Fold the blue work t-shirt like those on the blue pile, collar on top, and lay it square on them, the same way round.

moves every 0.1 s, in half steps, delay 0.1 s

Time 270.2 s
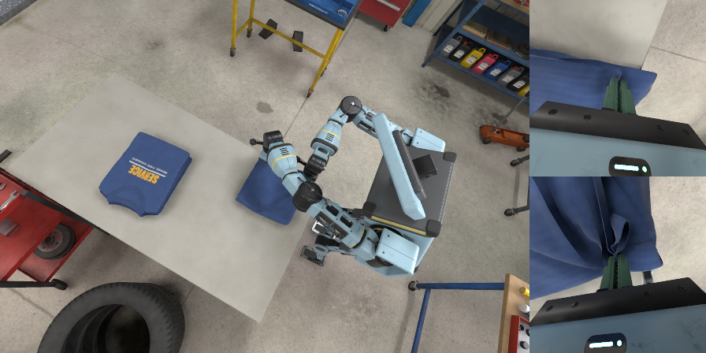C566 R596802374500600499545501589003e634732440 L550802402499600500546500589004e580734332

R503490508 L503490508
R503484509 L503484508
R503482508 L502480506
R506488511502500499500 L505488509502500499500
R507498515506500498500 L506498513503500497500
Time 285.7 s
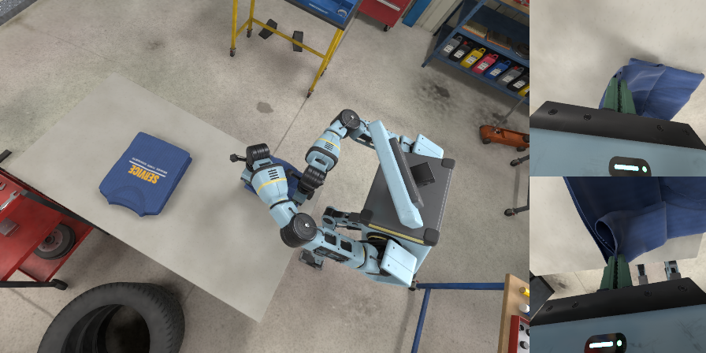C566 R575766335493599487545515588003e620717409 L526766355494599487545514588004e563710293

B500532500
R499500498 B500534500
B500536500
B499537500
B499538500
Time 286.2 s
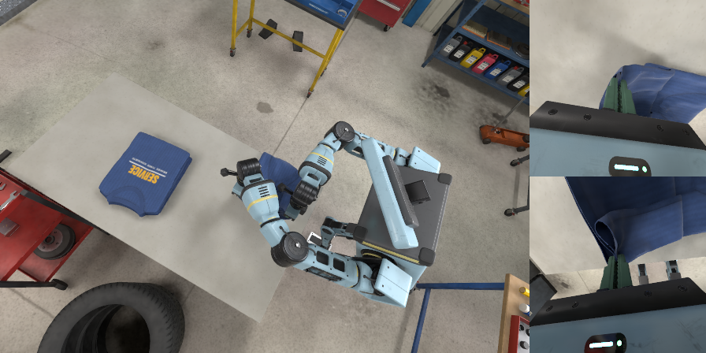C566 R567766318493599487545515588003e612717393 L518766339494599487545514588004e556710278

B499538500
B500538500
L498500501498500501500 B500537500
B500536500
B499534500
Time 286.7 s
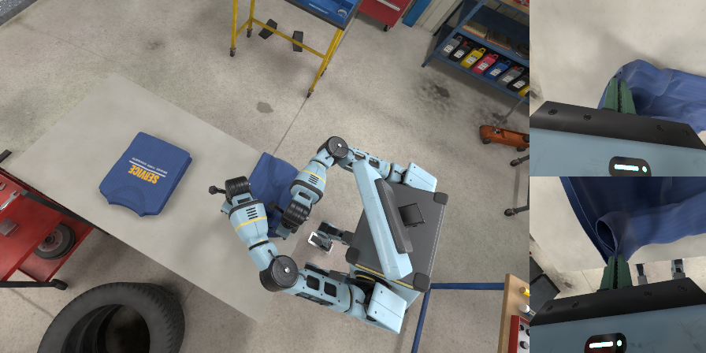C566 R557766298493599487545515588003e602717371 L508766319494599487545515588004e545710257

B499531501
B500528501
B500524500
B500521499
B500517500
